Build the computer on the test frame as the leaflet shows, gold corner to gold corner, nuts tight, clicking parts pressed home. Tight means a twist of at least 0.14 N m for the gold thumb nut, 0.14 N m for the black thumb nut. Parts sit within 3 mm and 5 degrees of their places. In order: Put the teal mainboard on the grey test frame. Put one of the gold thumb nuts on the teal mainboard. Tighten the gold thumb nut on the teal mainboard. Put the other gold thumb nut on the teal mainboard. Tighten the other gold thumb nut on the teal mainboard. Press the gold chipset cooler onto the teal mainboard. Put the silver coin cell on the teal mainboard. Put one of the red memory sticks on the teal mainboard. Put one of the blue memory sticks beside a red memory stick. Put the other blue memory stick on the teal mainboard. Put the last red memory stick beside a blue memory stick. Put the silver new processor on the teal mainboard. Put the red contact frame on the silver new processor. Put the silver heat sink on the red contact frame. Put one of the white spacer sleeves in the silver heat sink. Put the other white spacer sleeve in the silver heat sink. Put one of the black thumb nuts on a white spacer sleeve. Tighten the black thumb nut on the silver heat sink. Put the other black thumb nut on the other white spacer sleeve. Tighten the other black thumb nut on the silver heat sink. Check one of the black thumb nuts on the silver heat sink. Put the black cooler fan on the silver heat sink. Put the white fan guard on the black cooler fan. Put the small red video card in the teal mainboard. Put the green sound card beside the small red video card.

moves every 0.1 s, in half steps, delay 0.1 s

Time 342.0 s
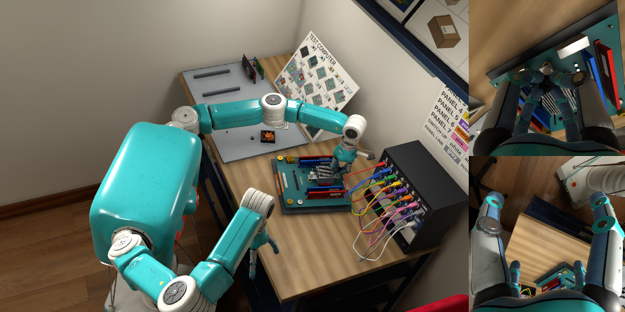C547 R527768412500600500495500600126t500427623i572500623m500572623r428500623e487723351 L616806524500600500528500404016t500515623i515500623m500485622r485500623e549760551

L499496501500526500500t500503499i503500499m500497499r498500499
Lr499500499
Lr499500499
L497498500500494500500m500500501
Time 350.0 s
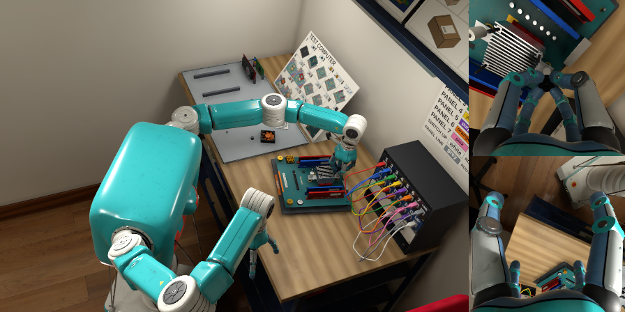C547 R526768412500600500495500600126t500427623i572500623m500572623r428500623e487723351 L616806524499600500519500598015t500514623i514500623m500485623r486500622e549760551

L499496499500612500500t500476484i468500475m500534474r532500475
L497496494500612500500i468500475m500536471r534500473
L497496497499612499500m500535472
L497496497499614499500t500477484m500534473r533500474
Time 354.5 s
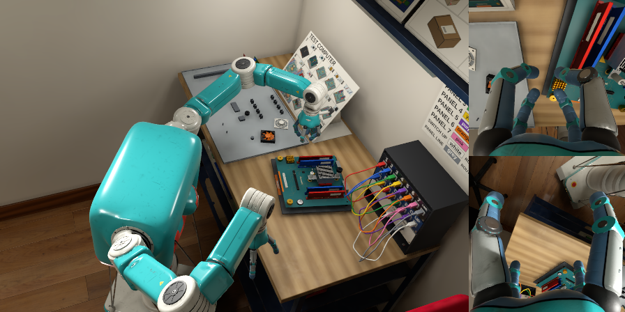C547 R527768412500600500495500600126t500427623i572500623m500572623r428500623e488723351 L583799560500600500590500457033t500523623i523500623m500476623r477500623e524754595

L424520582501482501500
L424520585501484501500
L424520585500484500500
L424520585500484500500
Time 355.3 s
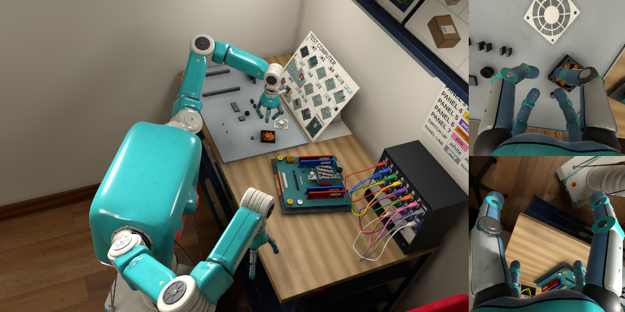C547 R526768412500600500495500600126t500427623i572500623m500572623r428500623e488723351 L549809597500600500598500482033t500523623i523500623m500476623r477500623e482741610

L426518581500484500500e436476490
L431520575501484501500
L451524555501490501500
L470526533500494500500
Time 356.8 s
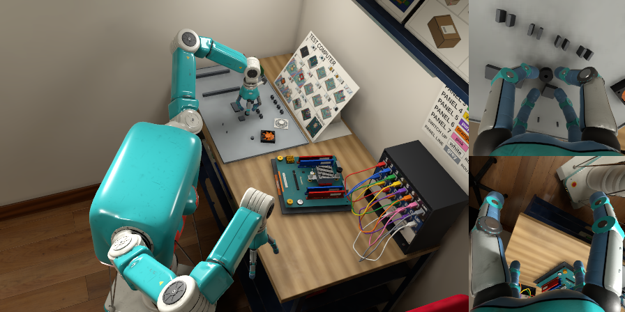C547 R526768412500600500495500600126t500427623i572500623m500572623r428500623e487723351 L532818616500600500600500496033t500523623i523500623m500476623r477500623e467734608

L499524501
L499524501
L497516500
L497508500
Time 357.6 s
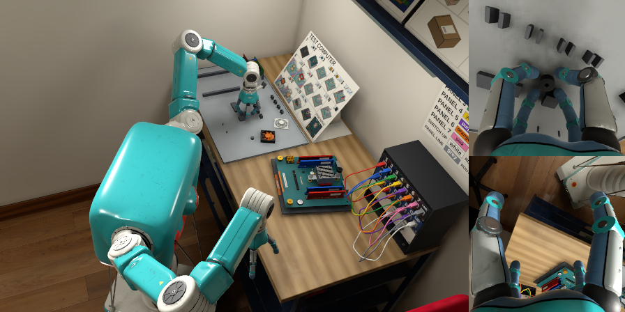C547 R526768412500600500495500600126t500427623i572500623m500572623r428500623e487723351 L531823617500600500600500496032t500522623i523500623m500477623r477500623e469735608

Lt500495500i495500500m500506500r506500500
Lt500495500i495500500m500506500r506500500
Lt500495500i495500500m500506500r506500500
Lt500495500i494500500m500506500r506500500
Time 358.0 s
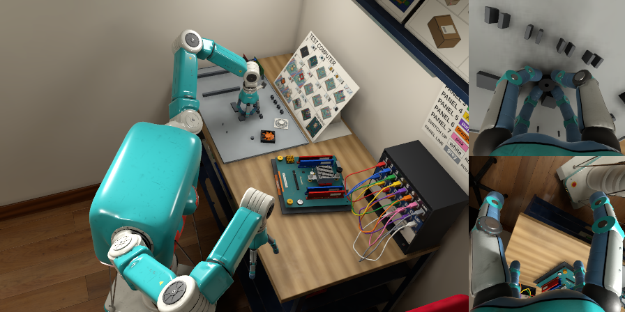C547 R526768412500600500495500600126t500427623i572500623m500572623r428500623e487723351 L531823617500600500600500496019t500516623i517500623m500483624r484500624e469735608

Lt500500499i496500499m500501499r502500499
Lt500493496i490500495m500512494r512500494
Lt500486492i481500488m500521487r521500487
Lt500481489i475500483m500527483r527500482
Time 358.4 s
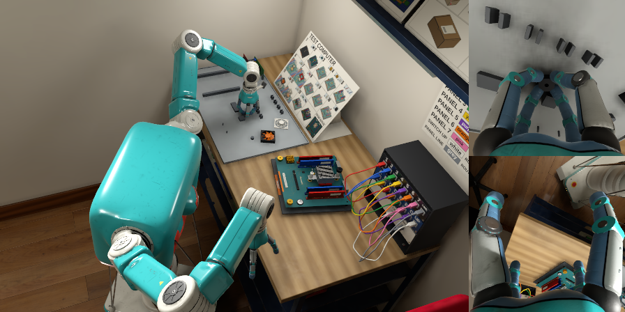C547 R526768412500600500495500600126t500427623i572500623m500572623r428500623e487723351 L531823617500600500600500496016t500515623i515500623m500485623r485500624e469735608

hold
Lt500483490i476500485m500525484
hold
hold
L500474500
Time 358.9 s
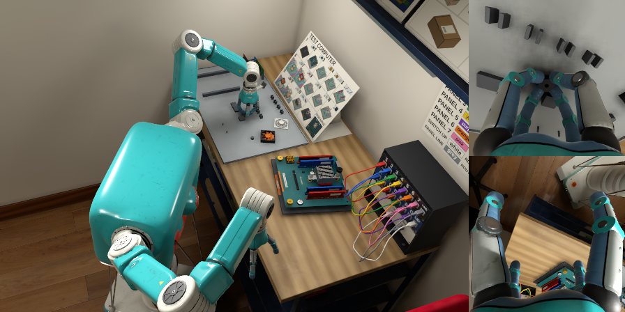C547 R526768412500600500495500600126t500427623i572500623m500572623r428500623e487723351 L531823617500600500600500496014t500514623i514500623m500486623r486500623e469735608

L501448499499498501500
L508434486499492501500
L518436467500484500500
L536454438500472500500
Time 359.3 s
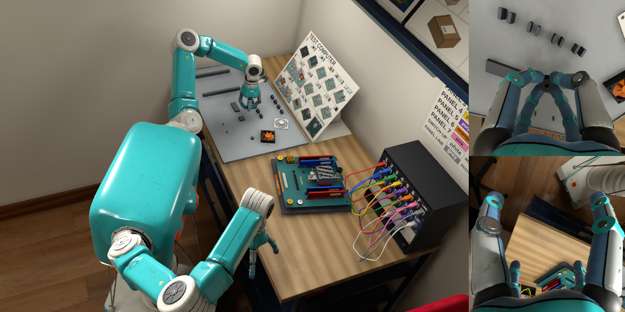C547 R526768412500600500495500600126t500427623i572500623m500572623r428500623e487723351 L533813614499600500600501500014t500514623i514500623m500486623r486500623e466733607

L552472413500460500500e540518511
L559484401500454500500
L560486399500452500500
L559486398500450500500
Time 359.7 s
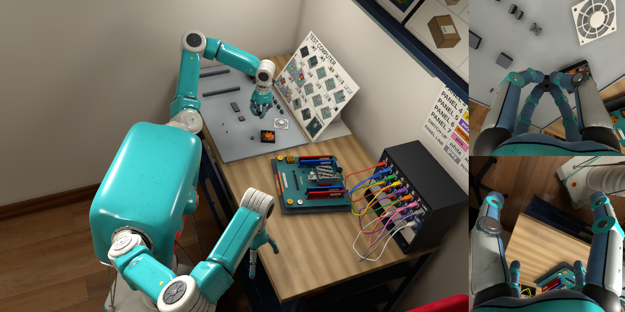C547 R526768412500600500495500600126t500427623i572500623m500572623r428500623e487723351 L545807595499600501595500530014t500514623i514500623m500486623r486500623e474736609

L560486396500450500500
L559488398499452501500
L560486399499452499500
L560486399500450500500
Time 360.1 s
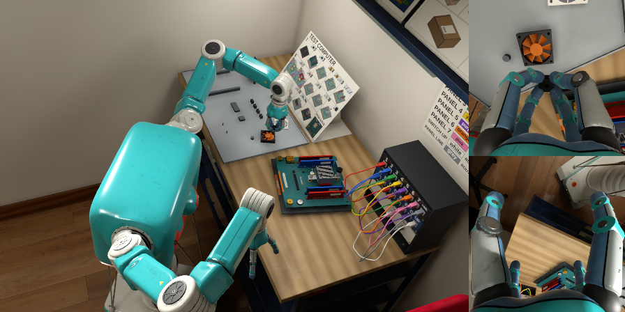C547 R526768412500600500495500600126t500427623i572500623m500572623r428500623e487723351 L558804573499600501578501562014t500514623i514500623m500486623r486500623e494746610

L557486399500450500500e603536458
L557486399500452500500
L559484398500452500500
L560488399500452500500
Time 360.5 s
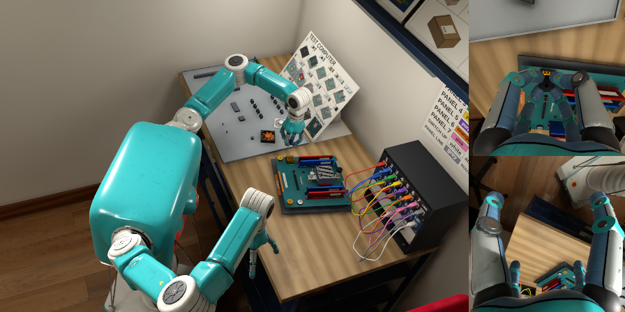C547 R526768412500600500495500600126t500427623i572500623m500572623r428500623e487723351 L572802551499600501550500586014t500514623i514500623m500486623r486500623e517755601

L559488401501452499500
L553486404501454499500
L549488411500458497500
L538502436499468499500
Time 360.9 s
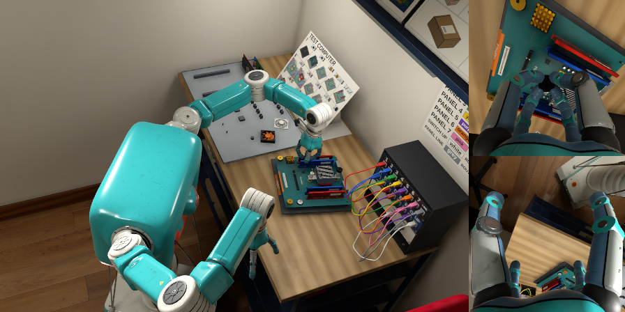C547 R527768412500600500495500600126t500427623i572500623m500572623r428500623e487723351 L585799529499600501517499599014t500514623i514500623m500486623r486500623e536758583

L522512463500480500500
L507510484
L500500494500498497500
hold
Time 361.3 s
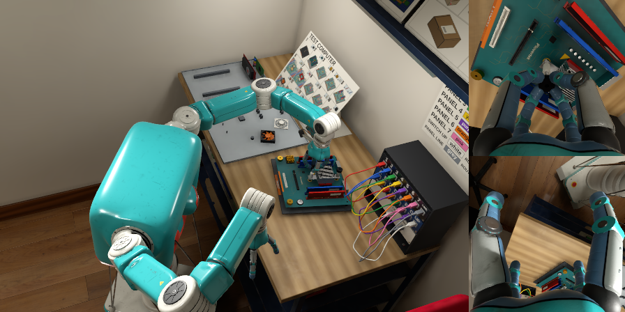C547 R527768412500600500495500600126t500427623i572500623m500572623r428500623e487723351 L590801521499600501504499600014t500514623i514500623m500486623r486500623e542760573

hold
L499498501
hold
hold
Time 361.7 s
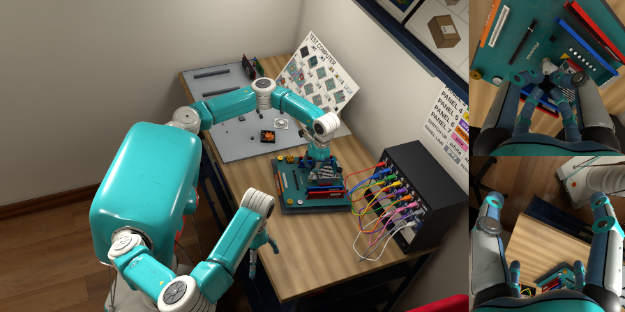C547 R527768412500600500495500600126t500427623i572500623m500572623r428500623e487723351 L590801521499600501504499600014t500514623i514500623m500486623r486500623e542760573

L497496503
hold
hold
hold
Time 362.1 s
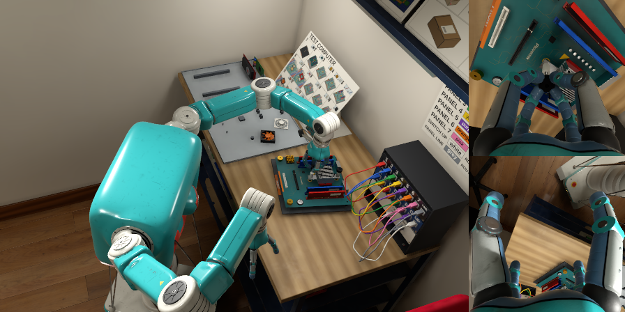C547 R527768412500600500495500600126t500427623i572500623m500572623r428500623e487723351 L590801522499600501504499600014t500514623i514500623m500486623r486500623e542760574

L497508500
L497516500
L497518500
L497516500
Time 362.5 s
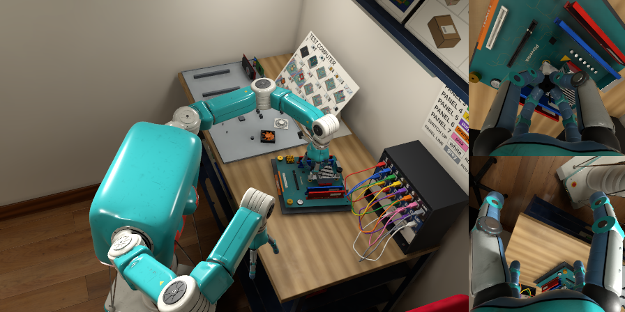C547 R527768412500600500495500600126t500427623i572500623m500572623r428500623e487723351 L589804522499600501504499600014t500514623i514500623m500486623r486500623e541761574

L497508500
hold
L499500501500500503500
hold
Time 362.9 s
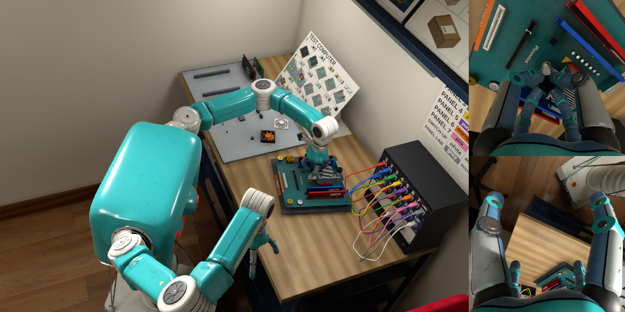C547 R527768412500600500495500600126t500427623i572500623m500572623r428500623e487723351 L589806522499600501504499600014t500514623i514500623m500486623r486500623e541762574

L496500501500500500500
hold
hold
L499500501501546501500
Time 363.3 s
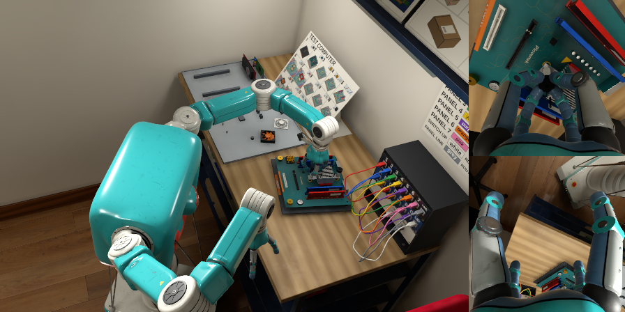C547 R527768412500600500495500600126t500427623i572500623m500572623r428500623e487723351 L589806522499600501504499600014t500514623i514500623m500486623r486500623e542762574

L499500501500592500500i477501485m499525484r526501483
L496500501499608501500i477501485m499525484r526501483
L496500501499612501500i476501485m499525484r526501483
L496500501500612500500i477501485m499525484r526501483
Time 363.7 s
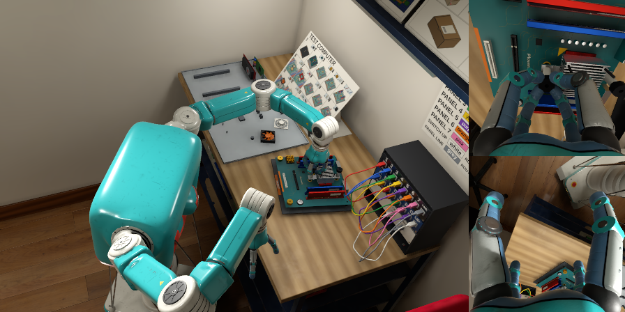C547 R527768412500600500495500600126t500427623i572500623m500572623r428500623e487723351 L590806522499600501564500577014t500514623i514500623m500486623r486500623e542762574

L496500501500610500500i477501485m499525484r526501483
L497500503501610501500i477501485m499525484r526501483
L497500503501612501500i477501485m499525484r526501483
L497500503499612501500i477501485m499525484r526501483
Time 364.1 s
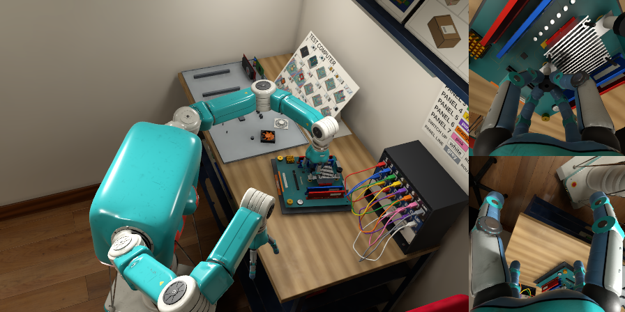C547 R527768412500600500495500600126t500427623i572500623m500572623r428500623e487723351 L590806522500600502600500504014t500514623i514500623m500486623r486500623e542763574

L497500503499610501500i477501485m499525484r526501483
L497500503500610500500i477501485m498525484r526501483
L497500503500612500500i477501485m498525484r526501483
L497500503500612500500i477501485m498525484r526501483
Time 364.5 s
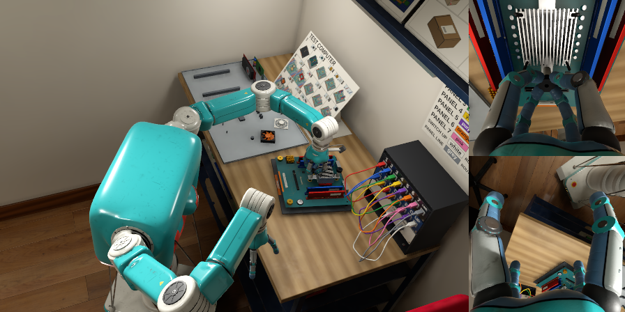C547 R526768412500600500495500600126t500427623i572500623m500572623r428500623e487723351 L589806521500600501570501429014t500514623i514500623m500486623r486500623e542763574

L497500503501610501500i477501485m498525484r526501483
L497500503501610501500i477501485m498525484r526501483
L497500503499612501500i476501485m498524484r525501483
L497500503499612501500i476501485m498525484r525501483
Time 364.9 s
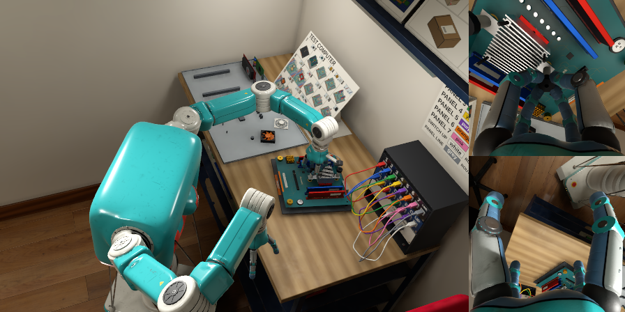C547 R527768412500600500495500600126t500427623i572500623m500572623r428500623e487723351 L589806521500600501494501400014t500514623i514500623m500486623r486500623e542764574

L497500503499610501500i476501485m498525484r525501483
L497500503500610500500i476501485m498524485r525501484
L497500503500610500500i476501485m498524485r525501484
L499500501500610503500i476501485m498524485r525501484
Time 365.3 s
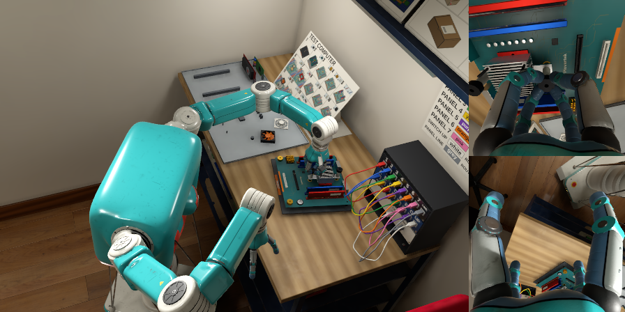C547 R527768412500600500495500600126t500427623i572500623m500572623r428500623e487723351 L589806522500600501422500437014t500514623i514500623m500486623r486500623e542764574

L499500501500612503500i476501485m498525485r525501484
L499500501499610501500i476501485m498525485r525501484
L499500501500610500500t500487493i482501490m499519490r520501489
L497500500500610500500t500495498i493500497m500507497r507500497
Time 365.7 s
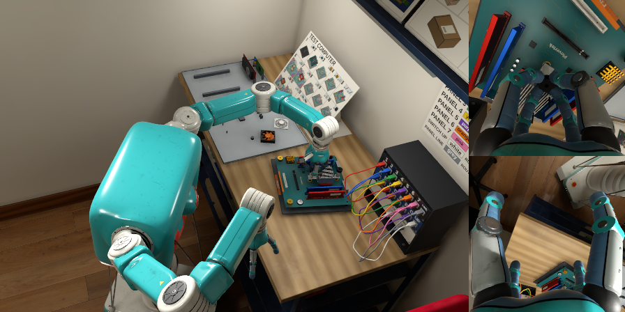C547 R526768412500600500495500600126t500427623i572500623m500572623r428500623e487723351 L589806522499600501401499516014t500514623i514500623m500486623r486500623e542765574

L497500500499604501500t500501500i501500500m500499500r499500500
L499500501499566501500t500502500i502500500m500498500r498500500
Lt500503500i503500500m500497500r497500500
L499502501t500503500i503500500
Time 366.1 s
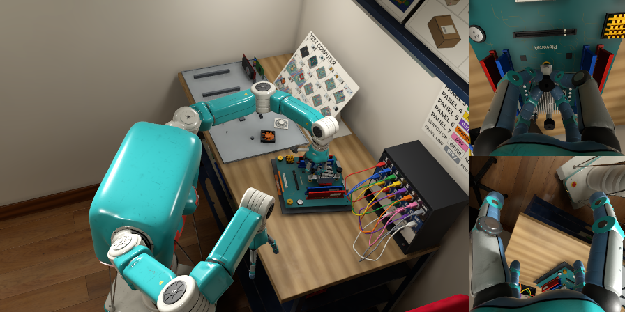C547 R526768412500600500495500600126t500427623i572500623m500572623r428500623e487723351 L589805522499600501427499569019t500516623i516500623m500484623r485500623e542765574

Lm500497500r496500500
L499502501501492501500m500497500
L499502501501454501500r496500500
L500502503500412500500m500496500r496500500
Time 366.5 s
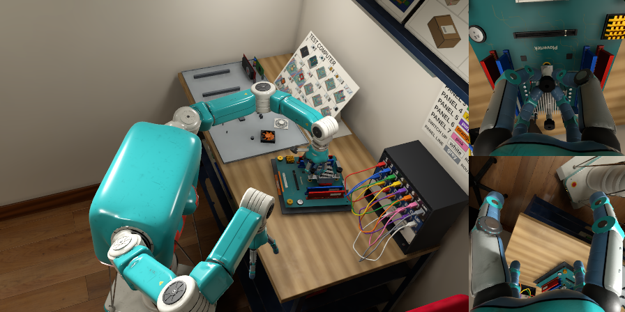C547 R526768412500600500495500600126t500427623i572500623m500572623r428500623e487723351 L589805521499600501423499564021t500518623i519500623m500484623r483500623e542765574

L501502504500392500500m500495500
L499498501501390501500m500497500r500500499
L497494500501390501500m500499500r501500500e499492501
L499494501501390499500t500501500m500501500r500500501
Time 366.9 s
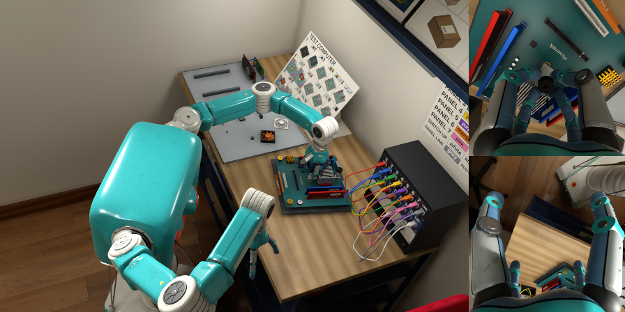C547 R527768412500600500495500600126t500427623i572500623m500572623r428500623e488723351 L589806522499600501401499490026t500518623i519500623m500479623r481500623e542765574

L500496500501388499500r500500501
L499496499501390499500i501500500
L497496500501390499500
L499500507501388499500m500499501
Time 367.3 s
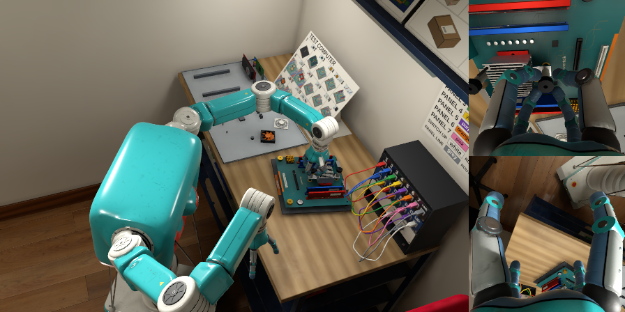C547 R526768412500600500495500600126t500427623i572500623m500572623r428500623e487723351 L589805521499600501441500419026t500519623i517500622m500480623r480500624e542764574

L501504504500388500500
L499498499500390500500
L499494499501390499500
L499496501501390499500
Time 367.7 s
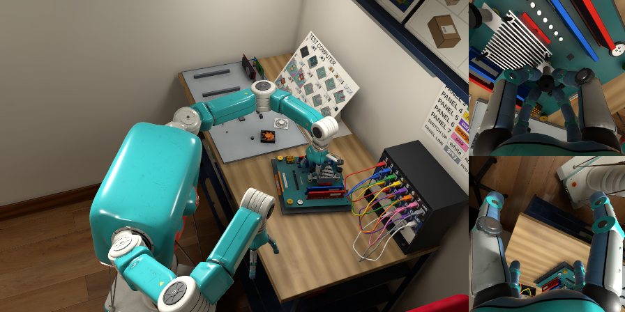C547 R526768412500600500495500600126t500427623i572500623m500572623r428500623e488723351 L589806522499600501522501402026t500519623i520500623m500480623r481500624e542764574

L497496500501390499500
L497496500501390499500
L497498503500388500500
L499500504500388500500
